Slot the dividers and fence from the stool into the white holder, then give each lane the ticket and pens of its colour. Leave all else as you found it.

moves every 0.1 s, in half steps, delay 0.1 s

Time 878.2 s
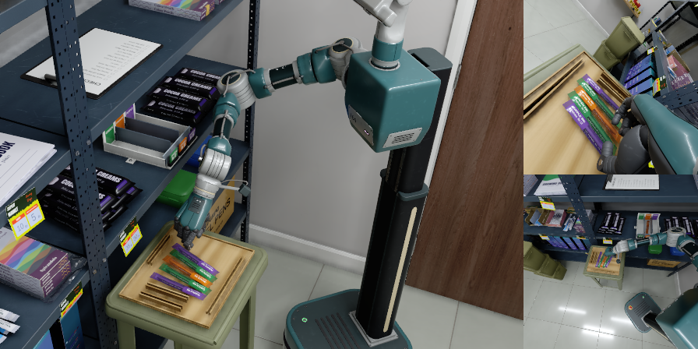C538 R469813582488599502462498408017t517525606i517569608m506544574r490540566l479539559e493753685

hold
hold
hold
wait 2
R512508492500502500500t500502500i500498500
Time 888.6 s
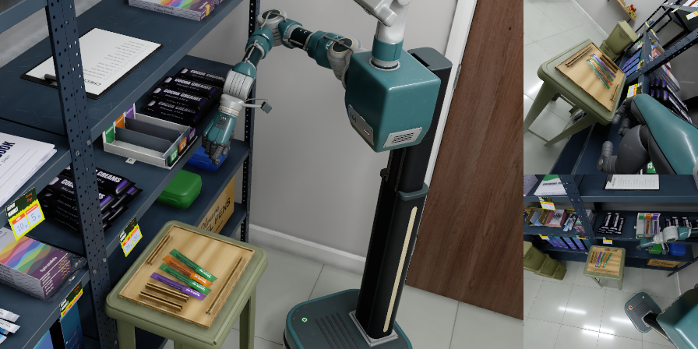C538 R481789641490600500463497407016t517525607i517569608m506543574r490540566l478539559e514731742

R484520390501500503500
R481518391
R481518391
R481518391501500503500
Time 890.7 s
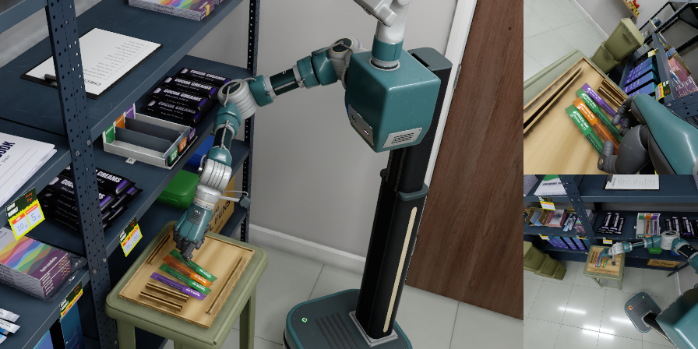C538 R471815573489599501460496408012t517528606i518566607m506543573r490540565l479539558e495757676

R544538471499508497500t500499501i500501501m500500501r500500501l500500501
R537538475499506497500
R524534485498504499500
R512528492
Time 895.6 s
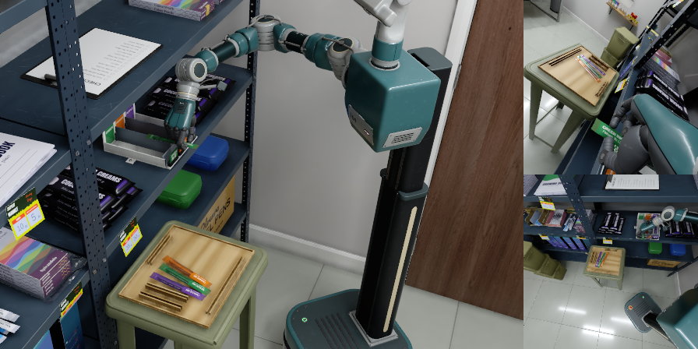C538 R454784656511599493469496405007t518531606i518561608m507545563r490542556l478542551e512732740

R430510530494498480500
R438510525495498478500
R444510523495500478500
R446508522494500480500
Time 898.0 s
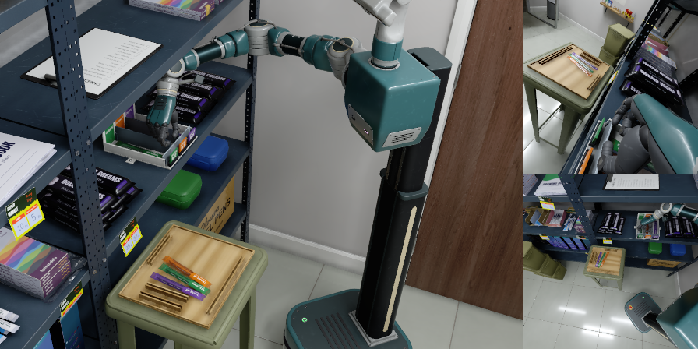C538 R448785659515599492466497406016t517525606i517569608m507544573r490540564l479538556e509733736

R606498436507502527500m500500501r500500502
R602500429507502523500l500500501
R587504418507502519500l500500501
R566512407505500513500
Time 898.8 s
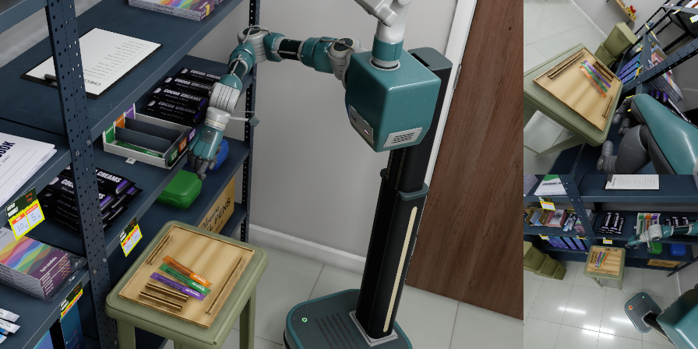C538 R473789622490600501464497407016t517525606i517569608m507544574r490540566l478539559e501738725

R488526389501502503500
R487526391
R487528391500500504500
R486528390e478522394
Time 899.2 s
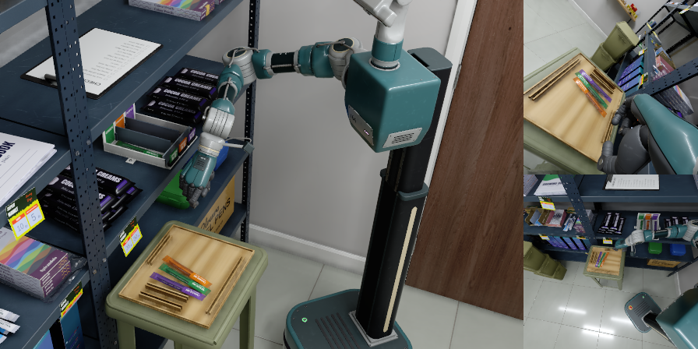C538 R470795599489599501463497407016t517525606i517569608m507544574r490540566l478539559e493746703

R487532393e484518394
R486540399499502502500
R488552414
R491556432
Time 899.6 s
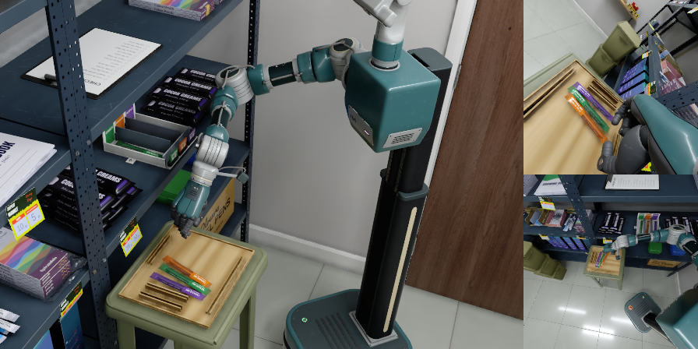C538 R467804578489599502462497407016t517525606i517569608m507544574r490540566l478539559e492751682

R495552452
R497540468499500502500
R499526482
R501512494
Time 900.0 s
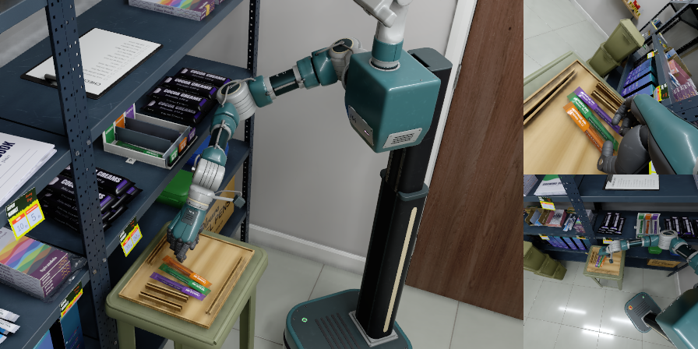C538 R466812571488599502462497407016t517525606i517569608m507544574r490540566l478539559e493754674

R501502498499500502500
R503498499
hold
R506504496t500501500i500499499
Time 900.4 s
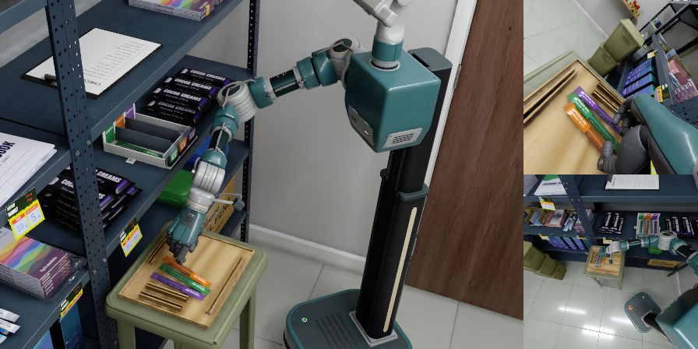C538 R466813570488599501462497407016t517525606i517569608m507544574r490540566l478539559e494755673

R516512489500502500500t500503500i501496499m500500499r500500498l501500499
R526520481499504497500t500501500i500499500m499500500r499500500l501500500
R538530473499504497500t500502499i500498499m500500499r500500499l500500499
R540534470499504497500t500500501i500500501m500500501r500500501l500500501
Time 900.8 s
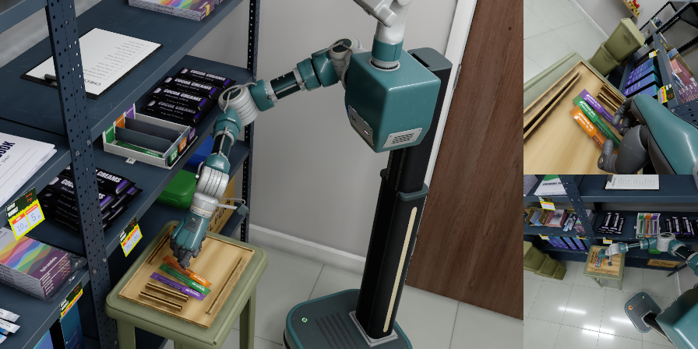C538 R470817567489599501460497408013t517527606i517567607m506544574r490540565l479539559e496758670

R542538470499504497500t500500501
R532536477499504497500e515518476
R521532487
R509522495
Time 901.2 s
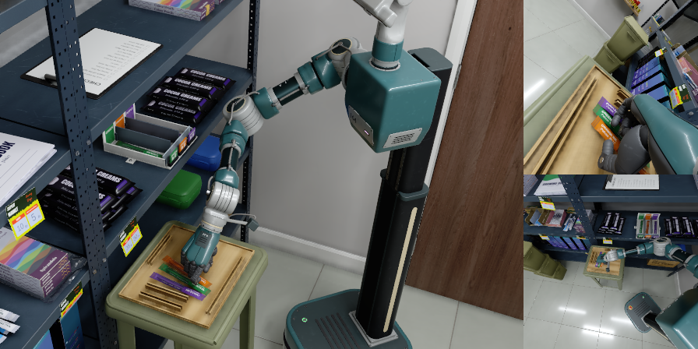C538 R476824562491600501458497409013t517527607i518567608m506544574r490540566l479539560e499762666

hold
R502508501
Ri499501501
R504508506i499502501
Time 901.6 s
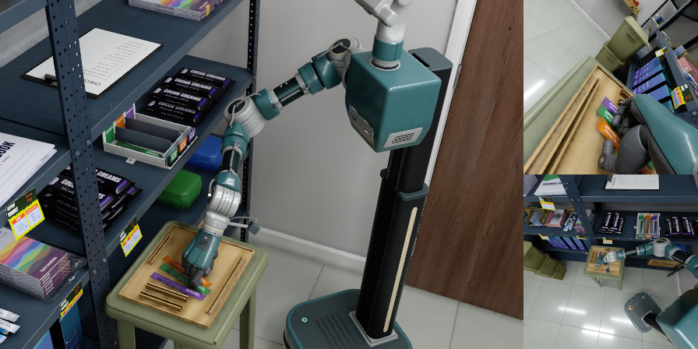C538 R476825562491600500458496409012t517527607i518566607m506544574r490540566l479539560e499763665

R508508517
R513508525
R512510527
R511506520
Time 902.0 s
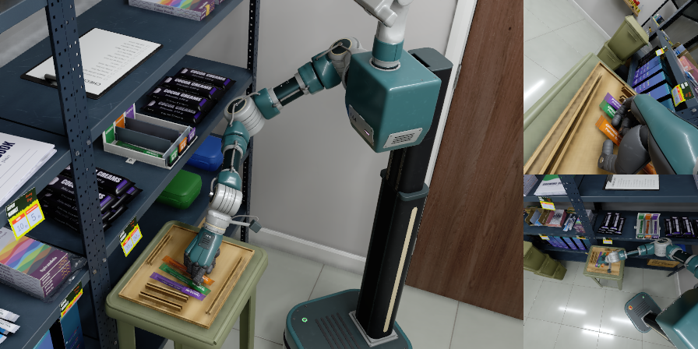C538 R478826566491600500458496409014t517527607i517568608m506544574r490540566l479539560e499764669

R505508509
R502508501
Ri500499500
R501504498
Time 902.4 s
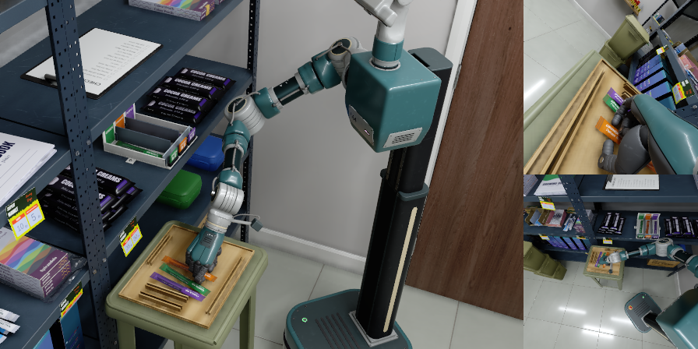C538 R478827567491600501458497409013t517527606i517567608m506544574r490540566l479539560e499764670

hold
hold
Rt500505500i500495500
hold
Ri501495500
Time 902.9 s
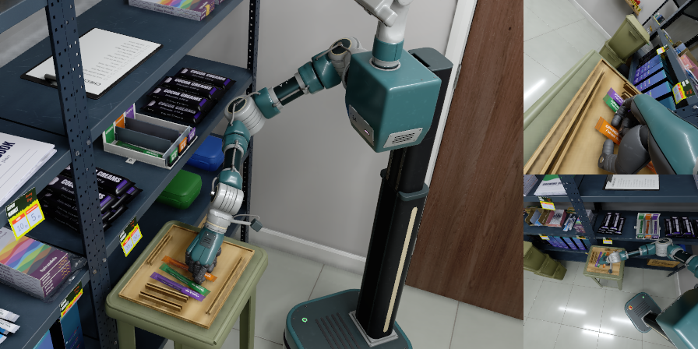C538 R478827567491600501458497409010t517529606i518565608m506544574r490540566l479539560e499764670

Rt501500500i500500501
Ri500498499m500500499r500500499l500500499
Rt501502498i501496498m500500497r500500497l500500497
R504496502t500502499l501500497
R504482502t500503499m500500497r500500497
R503460499t500502500m500500497r500500497l501501498
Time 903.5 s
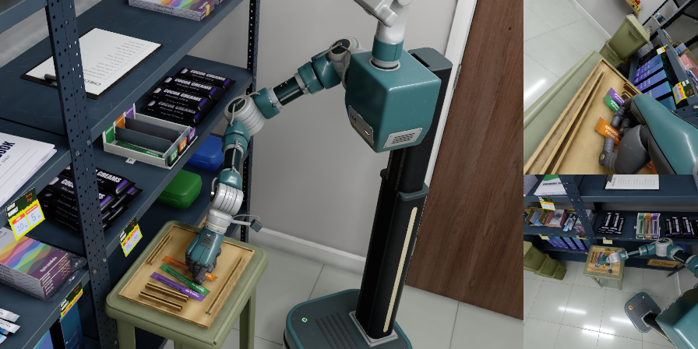C538 R478827567491600501458497409007t518531605i518562607m506544572r490540563l479539557e499764670

R503442499t500503499i500496499m500500497r500500497l500500498
R504424502m500500497r500500497l500500498e480466506
R502410505t500504498i500495499m500500497r500500497l500500498e475456511
R504404521e475454526
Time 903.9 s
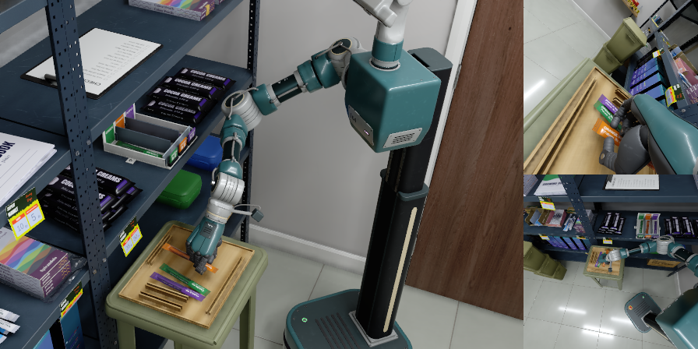C538 R479816567491600501458497409006t518531606i518562607m506544568r490540560l479539555e497760672

R507414549501498498500m500500497r500501498l500501498
R509432577499496497500
R510454594499496497500
R512470604500496496500m500501498r500501499l500501499
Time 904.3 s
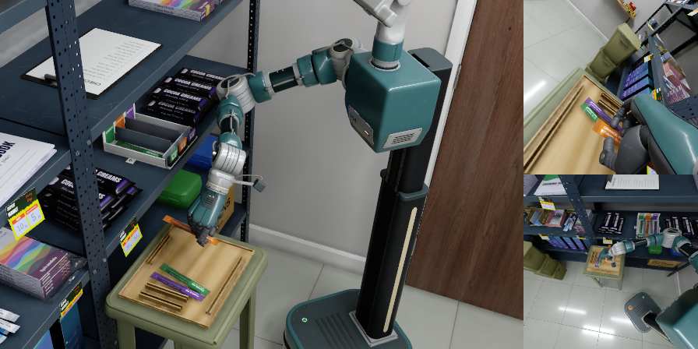C538 R479797579491600500460496409006t518532606i518562608m506544565r490541558l479541552e492751687

R512474606500494496500
R512474606500494496500e516470610
R512476606500496496500r499501499e523464609
R512476606500496496500
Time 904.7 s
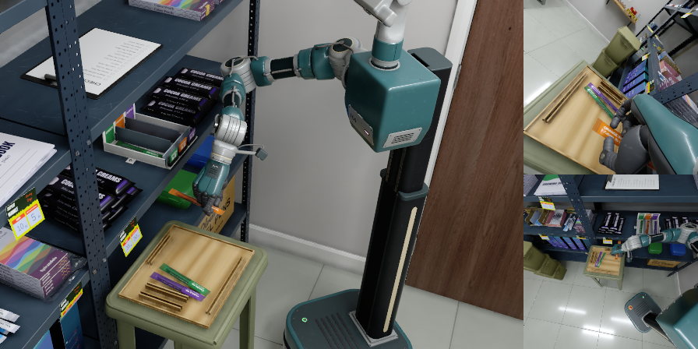C538 R481792601494600499463496407007t518532606i518562608m506545563r490542557l478541552e496745710

R512474606500494496500
R512474606500494496500
R512474606499496497500
R507474606499496497500
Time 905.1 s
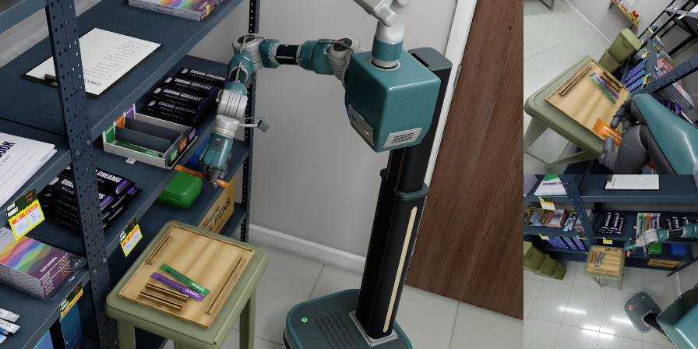C538 R483787624496600498466497406007t518532606i518562608m506545563r490542556l478541551e506737732

R499478605500496496500
R481482601499496493500
R457488595499496493500
R436494585498498495500
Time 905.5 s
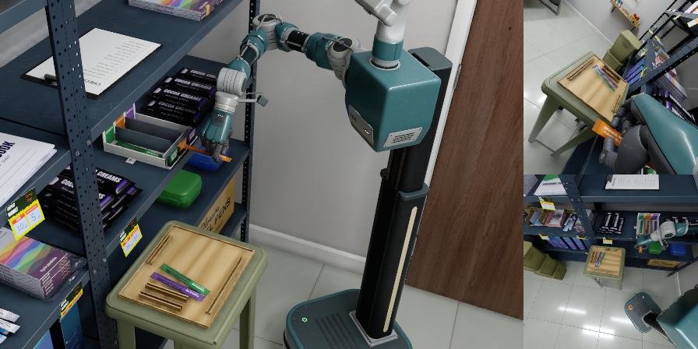C538 R481782646500600496469496405007t518532606i518562608m506545563r490542556l478541551e520729747

R422500572498498495500
R416504561500500491500
R414506551499500488500
R416508546496500485500
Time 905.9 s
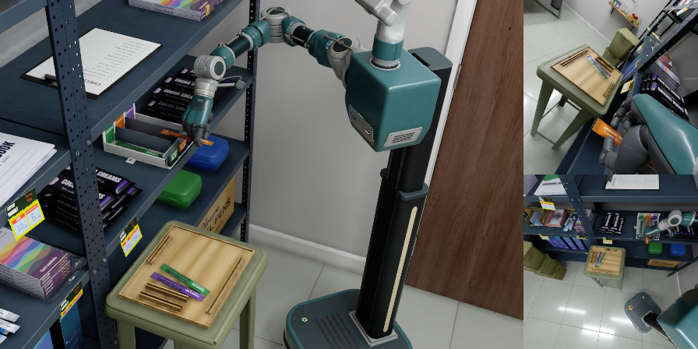C538 R465783661505600495469497405007t518532606i518562608m506545563r490542556l478541551e520729747

R423512540496498480500e461518465
R430510534494498480500e455518458
R436508526494500480500e455520454
R441510524495500478500e452520446
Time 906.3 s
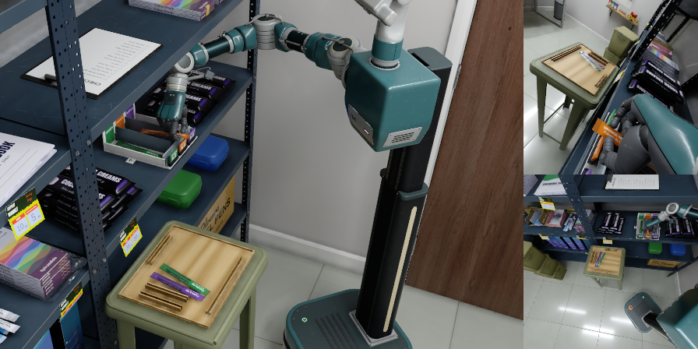C538 R449785668520598490470497405007t518532606i518562608m506545563r490542556l478541551e511733739

R444510521495500478500
R452510518496500480500
R465508515496500485500
R478502510498500490500
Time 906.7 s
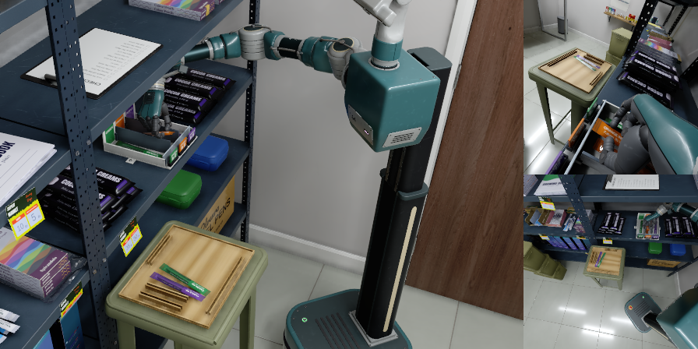C538 R438787672535593486470497405007t518532606i518562608m506545563r490542556l478541551e502736727

R491500505499500497500
hold
hold
hold
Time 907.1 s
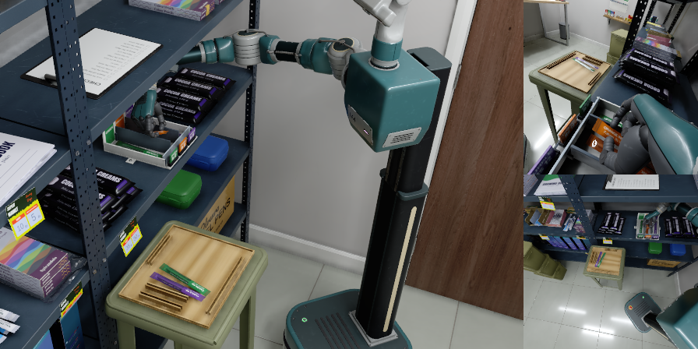C538 R436787673537592485470497405007t518532606i518562608m506545563r490542556l478541551e501736725

R503498499t500502499i501497498
R500498500t500501500i500499500
R500494500t500499500i500501500
R503492499t500498500i500502500
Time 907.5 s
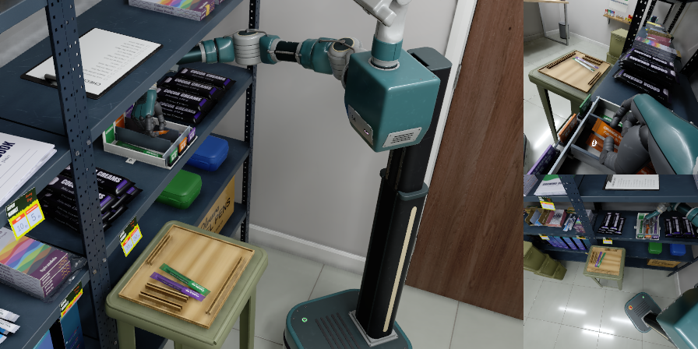C538 R435787674537592485470497405007t518531607i518562608m506545563r490542556l478541551e500736724

R513484495501500503500t500497501i500503500
R526478490503502508500t500496500i499505500m500500502r500499501l500499501
R544484485504504515500t500495500i499505500m500499506r500499504l500499504
R563492478508506521500m500498507l500499503
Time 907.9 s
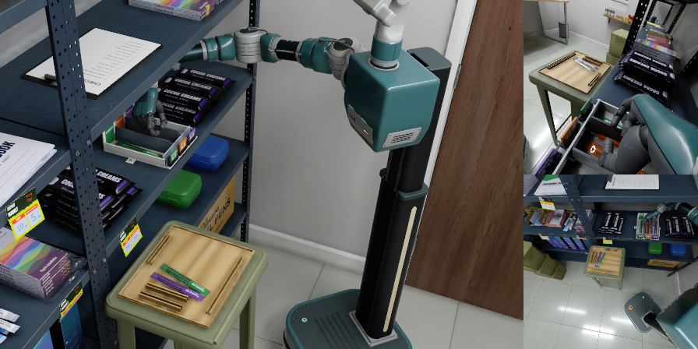C538 R438784672533593486469497405013t518527607i517566608m506545564r490541557l478541552e505734731

R577496469510506526500m500499507r500499507l501498503
R590496461510506531500m500500505l501498503
R597498454510506531500r500500504l501499503
R603498447508504530500t499500500m500500502r500500502
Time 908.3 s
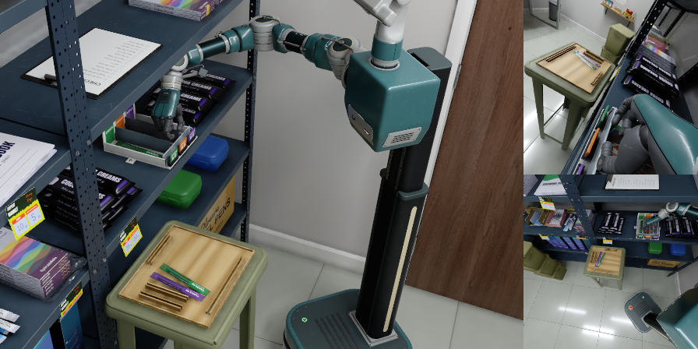C538 R453784667514599493465498406016t518525607i517569608m506543573r490540564l478539557e518729745

R602498438508502526500l501500502
R597500432506500520500
R580504420506500516500
R561508409505500513500l500501501e462520468
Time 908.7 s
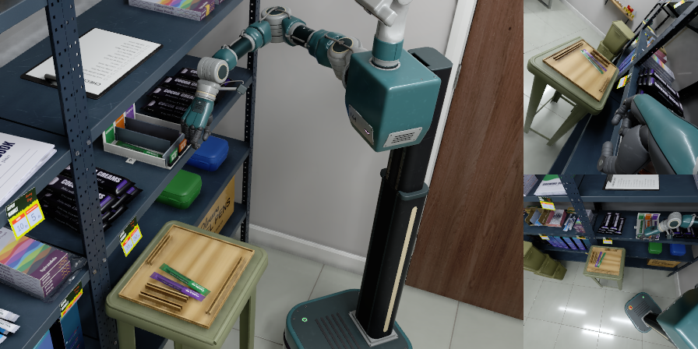C538 R472784654496600498464497407016t517525607i517569608m506543574r490540566l479538559e521728748

R532514398503500508500e441532445
R508516394502500505500e432540428
R493520394501502503500e432542417
R486520395
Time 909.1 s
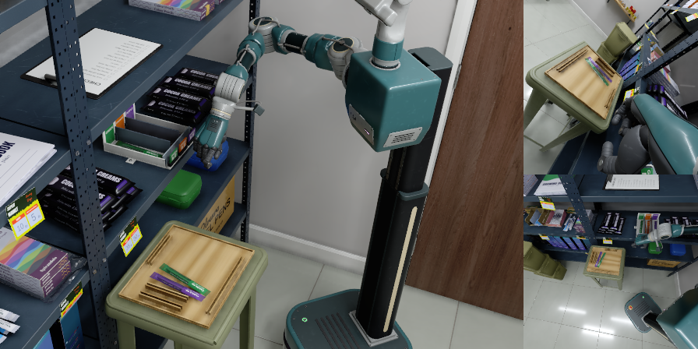C538 R477787633490600501464497407016t517525607i517569608m506543574r490540566l479539560e507736733

R486520395
R486520395501500503500
R486520395
R486520395
